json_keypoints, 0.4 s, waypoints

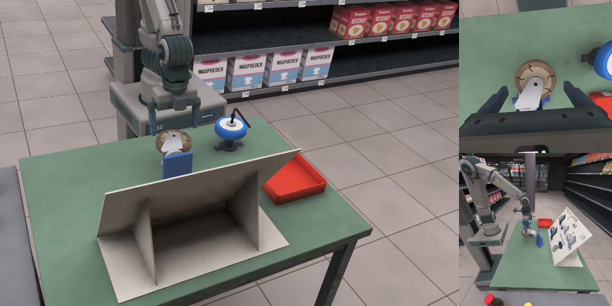R 417 -138 132, 0 1 -100, 11 99 1, 110. Base. Camera 1297 -613 773, -64 50 -58, 55 83 10
{"arm": {"points": [416.9, -138.7, 251.6, 409.5, -202.6, 131.2, 423.8, -73.4, 132.0]}, "base": [0.0, 0.0, 0.000]}

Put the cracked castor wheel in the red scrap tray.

{"arm": {"points": [417.8, -137.2, 196.8, 409.4, -201.4, 76.7, 423.8, -72.3, 76.9]}}
